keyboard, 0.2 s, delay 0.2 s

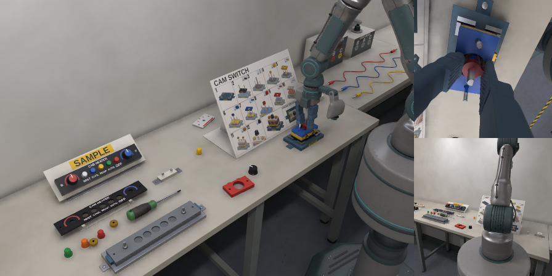R 389 887 1284, 6 100 -7, 63 -9 -77, 28. Base. Camera 956, 0 59 81, 100 0 0

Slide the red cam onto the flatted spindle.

> z10
